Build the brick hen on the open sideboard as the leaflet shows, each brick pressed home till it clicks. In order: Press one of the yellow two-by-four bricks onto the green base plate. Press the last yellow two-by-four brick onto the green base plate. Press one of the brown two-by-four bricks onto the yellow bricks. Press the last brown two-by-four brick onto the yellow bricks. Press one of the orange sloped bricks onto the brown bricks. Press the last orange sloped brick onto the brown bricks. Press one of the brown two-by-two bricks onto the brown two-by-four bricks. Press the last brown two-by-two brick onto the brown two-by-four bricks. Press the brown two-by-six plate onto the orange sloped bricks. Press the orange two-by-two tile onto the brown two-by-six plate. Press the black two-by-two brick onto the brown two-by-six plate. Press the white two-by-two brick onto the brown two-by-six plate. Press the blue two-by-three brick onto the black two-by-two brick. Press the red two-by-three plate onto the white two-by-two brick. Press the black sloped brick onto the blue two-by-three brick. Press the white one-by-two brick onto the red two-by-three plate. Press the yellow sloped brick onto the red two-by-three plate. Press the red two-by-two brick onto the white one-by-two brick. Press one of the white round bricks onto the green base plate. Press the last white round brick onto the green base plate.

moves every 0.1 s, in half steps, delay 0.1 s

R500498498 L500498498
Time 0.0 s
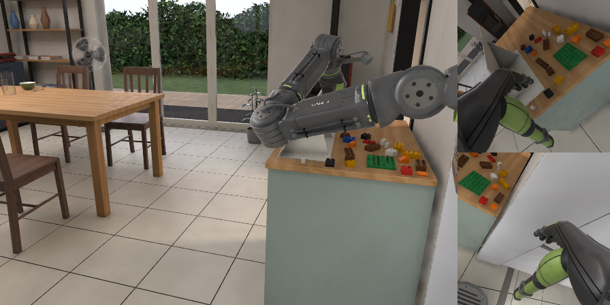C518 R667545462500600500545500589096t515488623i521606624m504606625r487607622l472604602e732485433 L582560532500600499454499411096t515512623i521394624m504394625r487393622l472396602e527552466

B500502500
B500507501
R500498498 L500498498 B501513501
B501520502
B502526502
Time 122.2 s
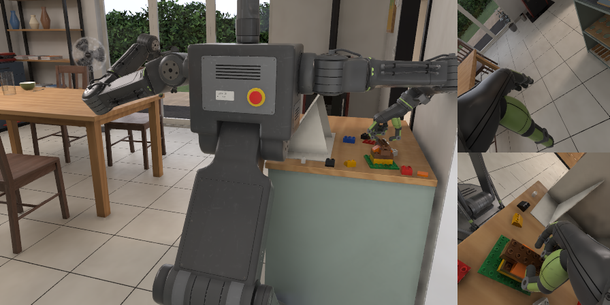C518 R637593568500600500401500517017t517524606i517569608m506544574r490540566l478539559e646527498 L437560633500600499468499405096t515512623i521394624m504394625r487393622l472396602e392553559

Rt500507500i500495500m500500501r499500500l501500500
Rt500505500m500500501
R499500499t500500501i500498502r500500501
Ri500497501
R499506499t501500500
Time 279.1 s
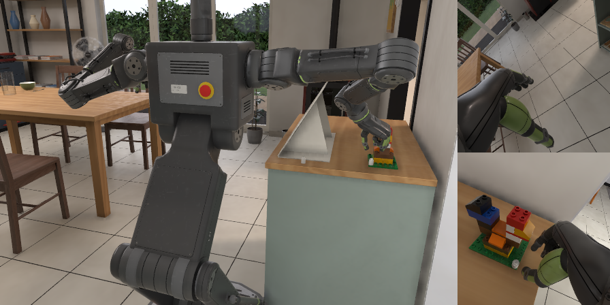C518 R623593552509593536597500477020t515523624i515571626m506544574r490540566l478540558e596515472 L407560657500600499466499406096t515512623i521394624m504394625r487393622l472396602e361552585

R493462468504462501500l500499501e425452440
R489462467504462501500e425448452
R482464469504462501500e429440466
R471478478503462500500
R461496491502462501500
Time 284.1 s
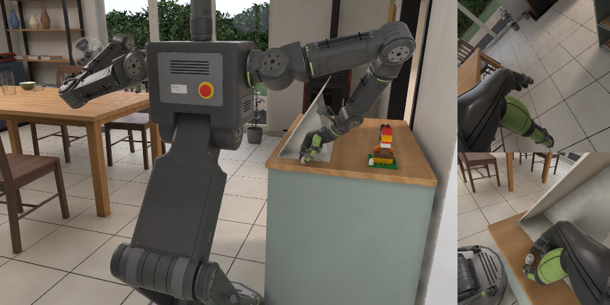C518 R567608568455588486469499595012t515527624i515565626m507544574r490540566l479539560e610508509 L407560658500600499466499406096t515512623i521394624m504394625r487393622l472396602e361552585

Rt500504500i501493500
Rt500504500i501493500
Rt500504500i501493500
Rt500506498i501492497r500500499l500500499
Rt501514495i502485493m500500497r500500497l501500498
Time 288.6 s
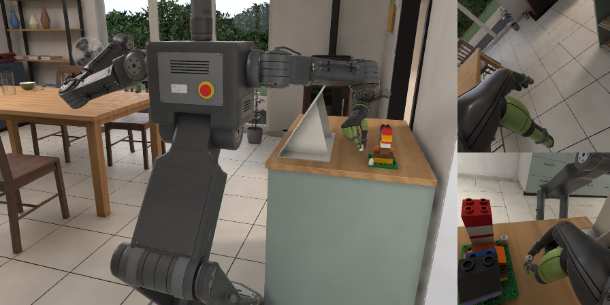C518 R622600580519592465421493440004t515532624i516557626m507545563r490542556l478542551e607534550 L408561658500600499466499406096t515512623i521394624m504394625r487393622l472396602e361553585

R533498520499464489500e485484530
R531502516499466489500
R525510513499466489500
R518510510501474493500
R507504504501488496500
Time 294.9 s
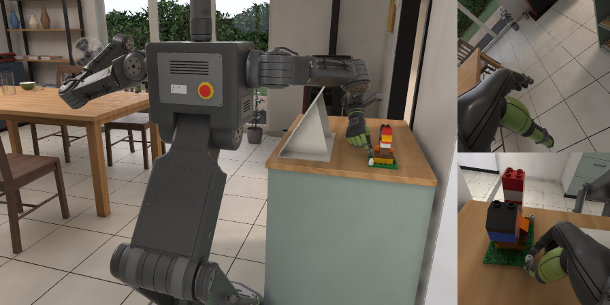C518 R632607586540588475446500416004t516532624i516557626m507545563r490543556l478542551e602535559 L407561658500600499466499406096t515512623i521394624m504394625r487393622l472396602e361553585

R500502494
R500498494
R498500496
R498498499
R497496500
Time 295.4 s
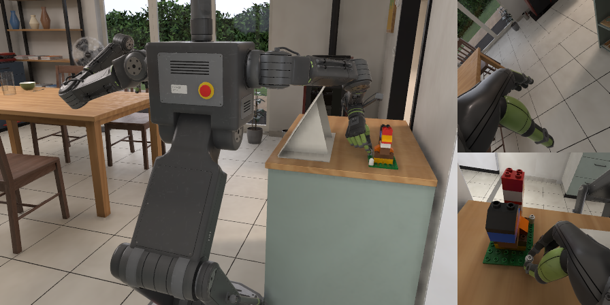C518 R631607586540588475446500416004t515532624i516556626m507545563r490543556l478542551e603534558 L407560658500600499466499406096t515512623i521394624m504394625r487393622l472396602e361553585

R499500502
R500502500
R500504500
R500506500
hold
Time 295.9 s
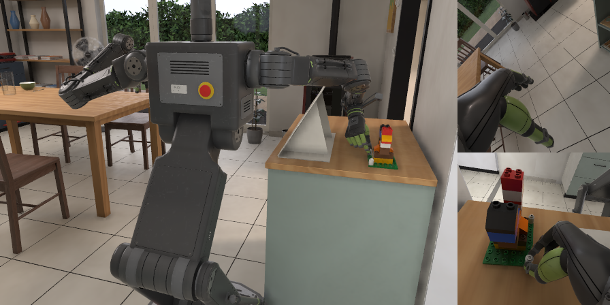C518 R631607586540588474446500416004t515532624i516557626m507545563r490543556l478542551e602534559 L407560658500600499466499406096t515512623i521394624m504394625r487393622l472396602e361553585

R502504501
R503500503
R502500504
R503500503
R506498500
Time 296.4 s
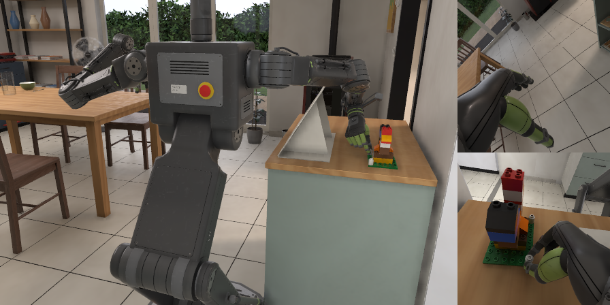C518 R631607587540588474446500416004t516532624i516557626m507545563r490543556l478542551e602535559 L407560658500600499466499406096t515512623i521394624m504394625r487393622l472396602e361553585

R503500497
R501502496
R500504494
hold
R501504493
R501502493
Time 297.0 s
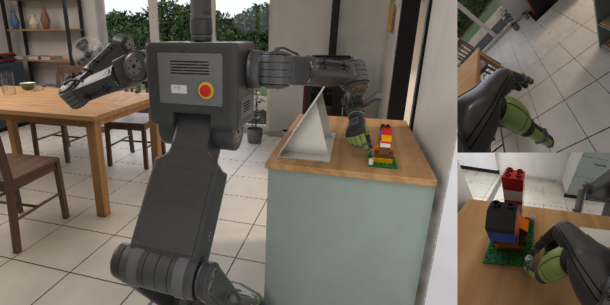C518 R632607587540588475446501416004t516532624i516556626m507545563r490543556l478542551e602535559 L407560658500600499466499406096t515512623i521394624m504394625r487393622l472396602e361553585

R502500491
R505500491
R504500493
R502498494
R501500496
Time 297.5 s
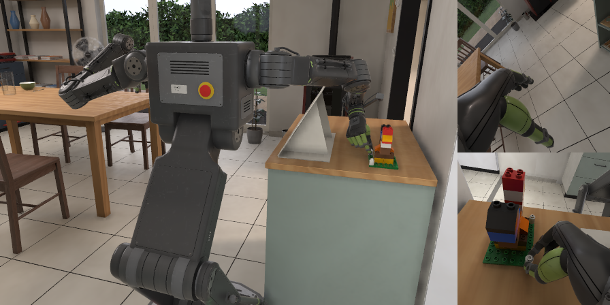C518 R632607586540588475446500416004t515532624i516556626m507545563r490543556l478542551e602534558 L407560658500600499466499406096t515512623i521394624m504394625r487393622l472396602e361553585

R501502496
R500504497
R501504498
R500504500
hold
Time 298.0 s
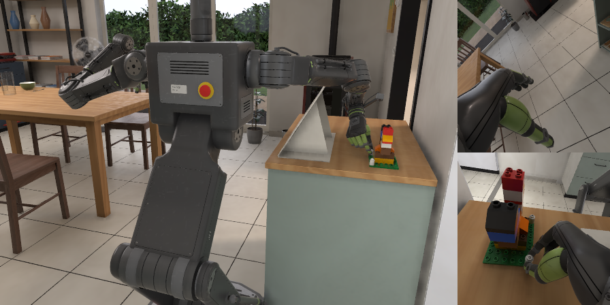C518 R632607586540588475446500416004t515532624i516556626m507545563r490543556l478542551e602535558 L407560658500600499466499406096t515512623i521394624m504394625r487393622l472396602e361553585

R498500496
hold
R498502499
R497498497
R497500497
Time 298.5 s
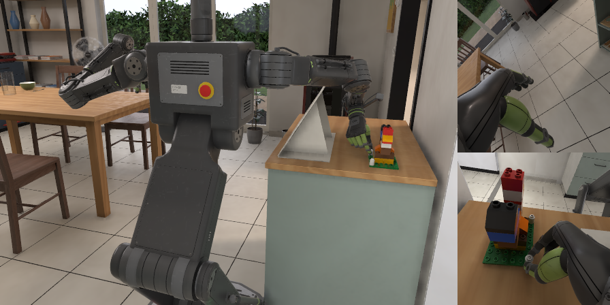C518 R632607586540588475446500416004t516532624i516556626m507545563r490543556l478542551e603534558 L407560658500600499466499406096t515512623i521394624m504394625r487393622l472396602e361553585

hold
R496498499
hold
R498502499
hold
R501504498
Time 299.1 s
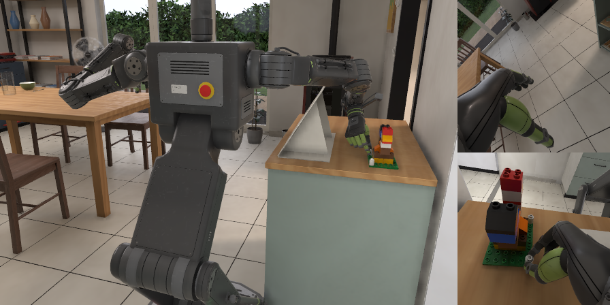C518 R631607586540588475446500416004t515532624i516556626m507545563r490543556l478542551e603534558 L407560658500600499466499406096t515512623i521394624m504394625r487393622l472396602e361553585

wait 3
R501500498
R500502500
R500500500
R500498503
R499500504
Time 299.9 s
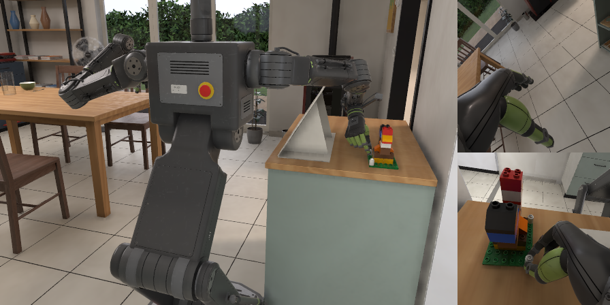C518 R631607586540588474446500416004t515532624i516556626m507545563r490543556l478542551e603534558 L407560658500600499466499406096t515512623i521394624m504394625r487393622l472396602e361553585

R499498502
R500496500
R500500500
R498502499
R498504499
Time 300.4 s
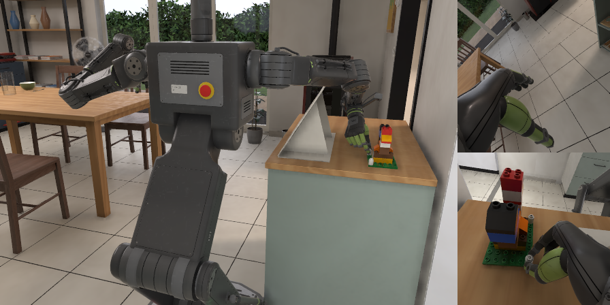C518 R631607587540588475446500416004t515532624i516556626m507545563r490543556l478542551e602535559 L407560658500600499466499406096t515512623i521394624m504394625r487393622l472396602e361553585

R500506497
hold
R500504497
R504500498
hold
hold
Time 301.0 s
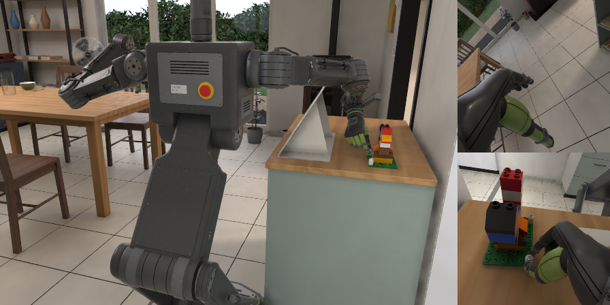C518 R631607587540588475446500416004t515532624i516556626m507545563r490543556l478542551e602535559 L407561658500600499466499406096t515512623i521394624m504394625r487393622l472396602e361553585

R504500498
hold
R503502497
hold
R501504498
R503504497
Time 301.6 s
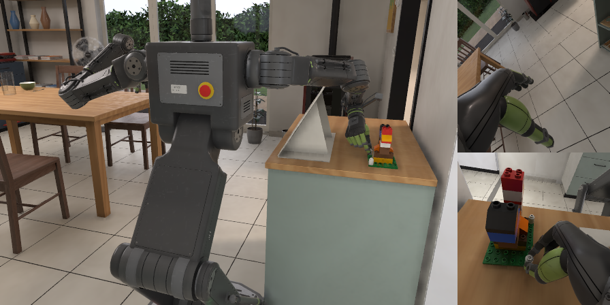C518 R631607587540588475446500416004t515532624i516556626m507545563r490543556l478542551e602535559 L407560658500600499466499406096t515512623i521394624m504394625r487393622l472396602e361553585

R501504496
R503504497
R505502497
hold
R507500495
R506498492
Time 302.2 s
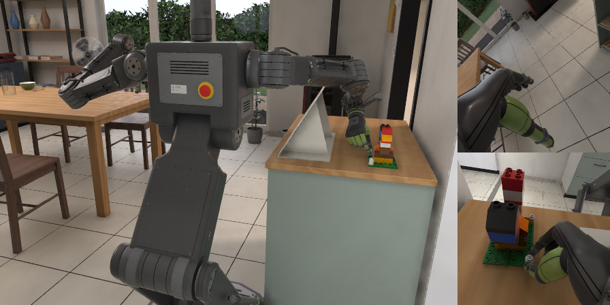C518 R632607587540588475446500416004t515532624i516556626m507545563r490543556l478542551e602535559 L407561658500600499466499406096t515512623i521394624m504394625r487393622l472396602e361553585

R505500494
R501500496
R500498494
hold
R500502497
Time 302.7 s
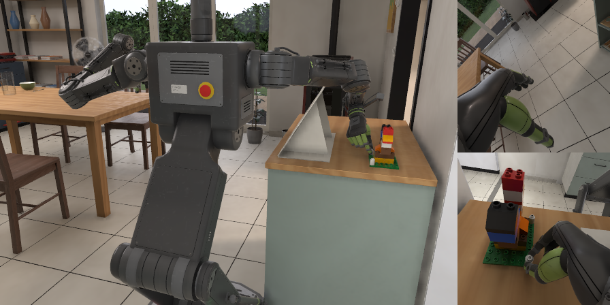C518 R632607586540588475446500416004t515532624i516556626m507545563r490543556l478542551e602535559 L407560658500600499466499406096t515512623i521394624m504394625r487393622l472396602e361553585

R500504500
R500506500
R498506499
R497504500
R498502499
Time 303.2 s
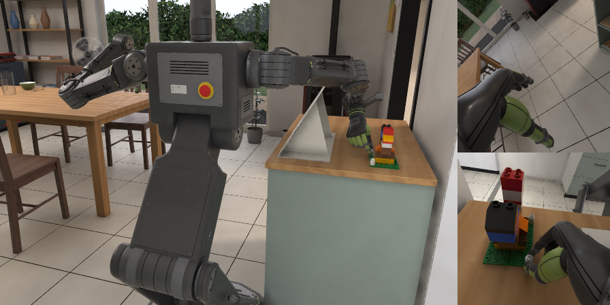C518 R632607586540588474446500416004t515532624i516556626m507545563r490543556l478542551e602535559 L407561658500600499466499406096t515512623i521394624m504394625r487393622l472396602e361553585

R501502498
hold
R500504497
hold
R501506498
R500506497
R497502495
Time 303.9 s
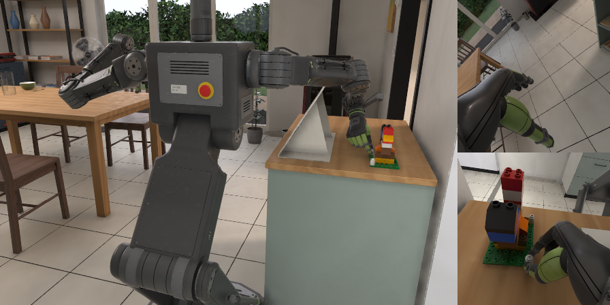C518 R632607586540588474446500416004t515532624i516556626m507545563r490543556l478542551e602535559 L407560658500600499466499406096t515512623i521394624m504394625r487393622l472396602e361553585

R498502496
R501504498
R501506498
hold
R500508497
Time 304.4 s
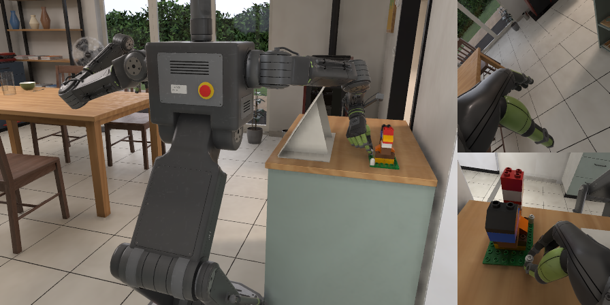C518 R632607586540588475446500416004t515532624i516556626m507545563r490543556l478542551e602535559 L407560658500600499466499406096t515512623i521394624m504394625r487393622l472396602e361553585

R501506496
R498502496
R498504496
R500506497
hold
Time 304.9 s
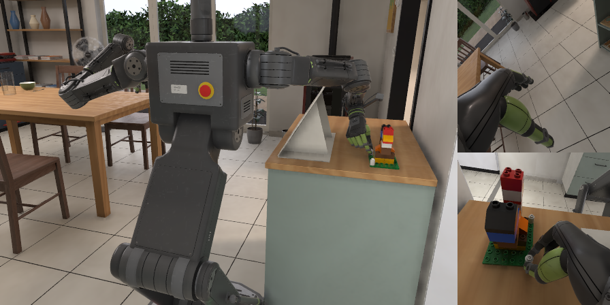C518 R632607586540588475446500416004t515532624i516556626m507545563r490543556l478542551e602535558 L407561658500600499466499406096t515512623i521394624m504394625r487393622l472396602e361553585

hold
hold
R497502495
R495502493
R495502493
R494500495
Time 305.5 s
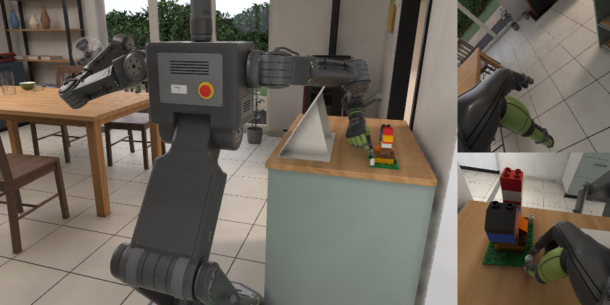C518 R632607586540588475446501416004t515532624i516556626m507545563r490543556l478542551e603534558 L407561658500600499466499406096t515512623i521394624m504394625r487393622l472396602e361553585

hold
R498500499
R497498500
R497498503
R499502502
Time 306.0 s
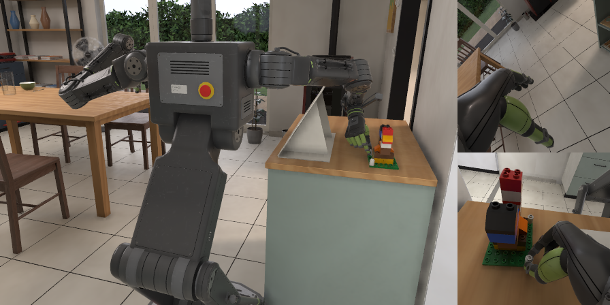C518 R631607585540588475446500416004t515532624i516556626m507545563r490543556l478542551e603534557 L408560658500600499466499406096t515512623i521394624m504394625r487393622l472396602e361553585

hold
R500504497
hold
R501504498
hold
R501502498
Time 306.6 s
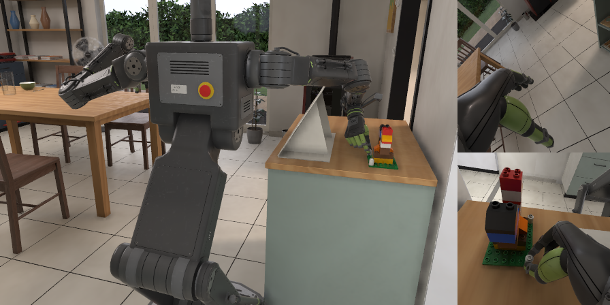C518 R631607586540588475446500416004t515532624i516556626m507545563r490543556l478542551e603535558 L407560658500600499466499406096t515512623i521394624m504394625r487393622l472396602e361553585

R500502500t502519494
R502500501
R503498503
R500500503
R502498501
R502496501
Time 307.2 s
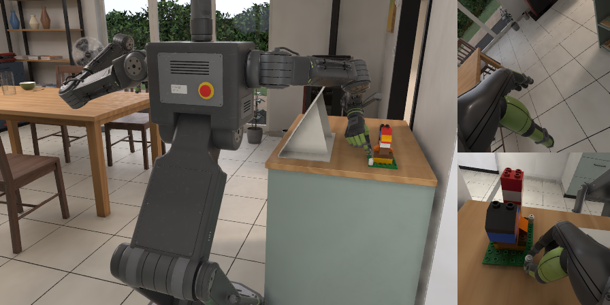C518 R631607587540588474446500416004t515532624i516556626m507545563r490543556l478542551e602535559 L407560658500600499466499406096t515512623i521394624m504394625r487393622l472396602e361553585

R500500500
R500502497
R500504497
R498506496
hold
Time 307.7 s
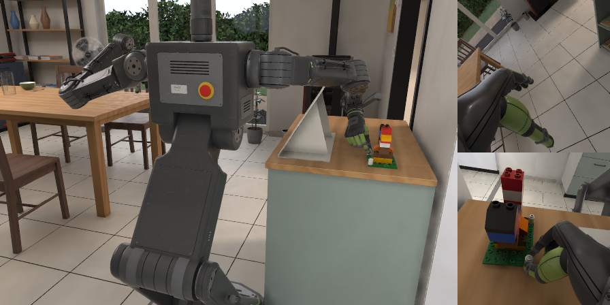C518 R631607587540588475446500416004t516532624i516556626m507545563r490543556l478542551e602535559 L407560658500600499466499406096t515512623i521394624m504394625r487393622l472396602e361553585

R500504494
R502502494
R503502497
R504502495
R505500494
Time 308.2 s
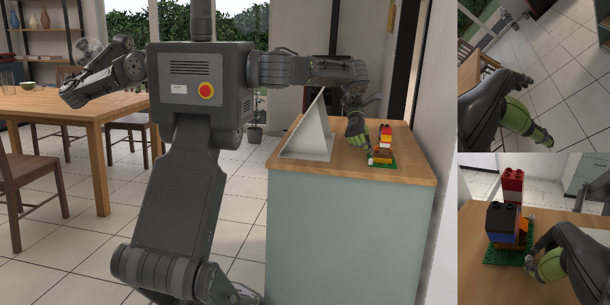C518 R631607587540588475446500416004t516531624i516556626m507545563r490543556l478542551e602535559 L407561658500600499466499406096t515512623i521394624m504394625r487393622l472396602e361553585

R507500495
R505500497
R504498498
R503498497
R501502496
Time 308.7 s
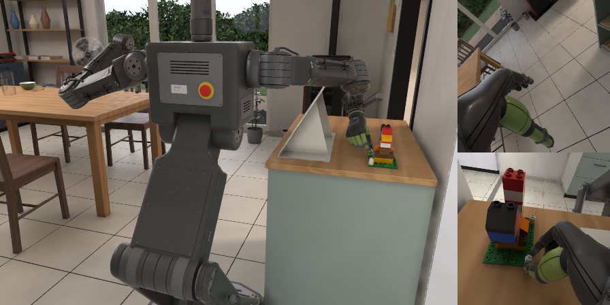C518 R632607587540588475446500416004t515531624i516556626m507545563r490543556l478542551e602535559 L407560658500600499466499406096t515512623i521394624m504394625r487393622l472396602e361553585

R500504497
R500506497
hold
R498504499
R498502496
R501502493
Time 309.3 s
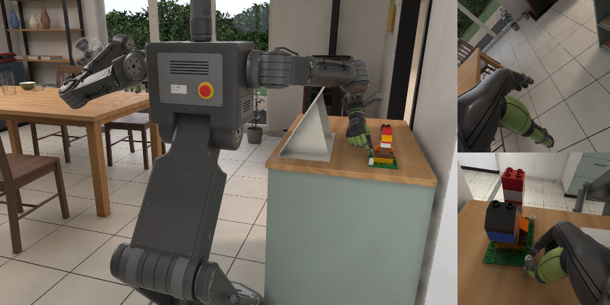C518 R632607587540588475446501416004t516531624i516556626m507545563r490543556l478542551e602535559 L407561658500600499466499406096t515512623i521394624m504394625r487393622l472396602e361553585

R500502494
R498498493
R498500493
hold
hold
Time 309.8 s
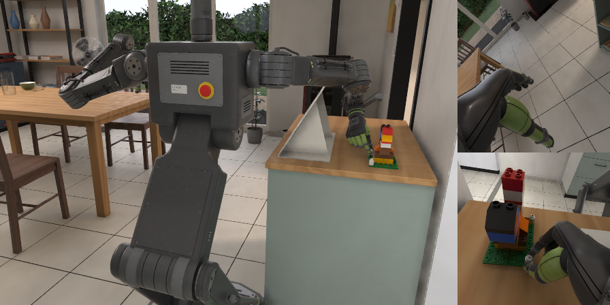C518 R632607586540588475446500416005t515531624i516556626m507545563r490543556l478542551e603535558 L407560658500600499466499406096t515512623i521394624m504394625r487393622l472396602e361553585

R500498497t501513496i502487495
Rt500503499i500497499
Rt500498500i500501500
R500496497t500496500i500503500
Rt500494500i499509500m500500501r500500501l500500501
R501494498t500481500i499523499m500498504r500499502l500498504
R501482498t500479500i499526500m500497505r500498506l500499503
R500468497t500486500i500519500m500500505r500499504l501498505
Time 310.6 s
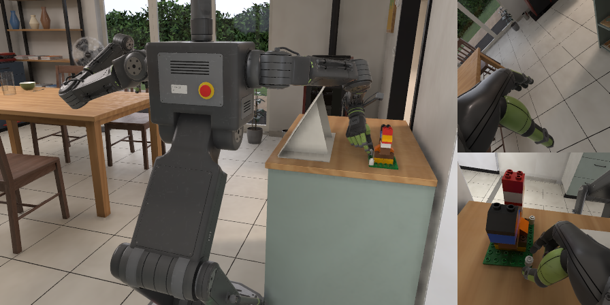C518 R632606586540588475446500416024t515519625i515571626m507544565r490542558l478541553e603534558 L408560658500600499466499406096t515512623i521394624m504394625r487393622l472396602e361553585

R492452494i500508500m499500506l500500503
R488438490m499501506r500498503l500500503
R480422486r500498504l500500502e515448470 Le500502500
R474410481e513434466
R470404480l501500501e506422471
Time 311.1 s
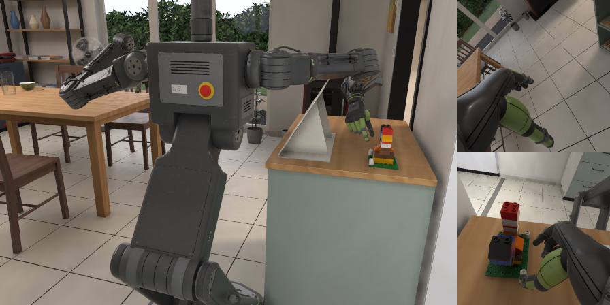C518 R629590584540588475446501416040t515509624i515584626m506544574r490539564l478540558e606525552 L408560658500600499466499406096t515512623i521394624m504394625r487393622l472396602e361553585

R470406480r500501501l501500501e497414479
R471408478r500501501e490412481
R474412481e484418481
R479426482l500499501e483432486
R483444486e485448490
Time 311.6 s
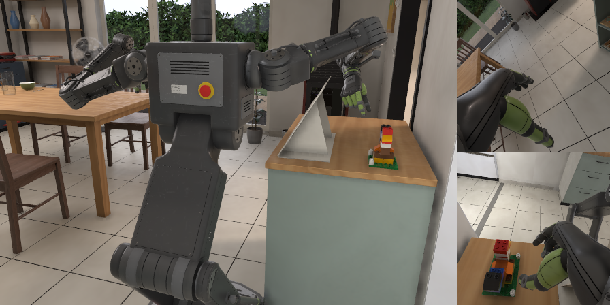C518 R621565578540588475446501416040t515509624i515584626m506544574r490540566l479540559e605503545 L407560658500600499466499406096t515512623i521394624m504394625r487393622l472396602e361553585

R491470492e490472497
hold
R501498498
hold
R501498498502500501500
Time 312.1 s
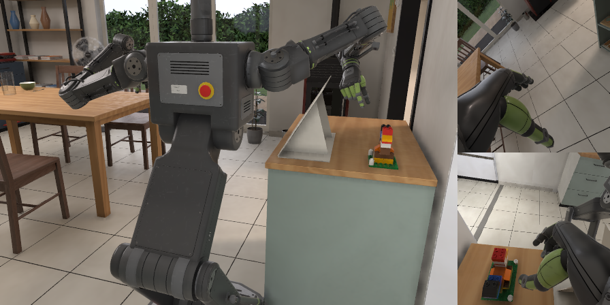C518 R619560577540588475446500416040t515509624i515584626m506544574r490540566l479539560e603496543 L408560658500600499466499406096t515512623i521394624m504394625r487393622l472396602e361553585

hold
hold
hold
hold
hold
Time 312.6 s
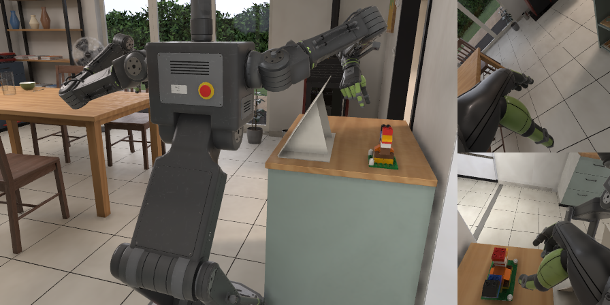C518 R620560577540588475446501416040t515509624i515584626m506544574r490540566l479539560e603496543 L407560658500600499466499406096t515512623i521394624m504394625r487393622l472396602e361553585

hold
hold
hold
hold
hold
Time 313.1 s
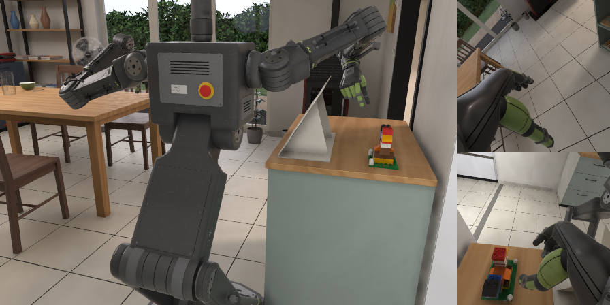C518 R620560577540588475446501416040t515509624i515584626m506544574r490540566l479539560e603496543 L407560658500600499466499406096t515512623i521394624m504394625r487393622l472396602e361553585

done
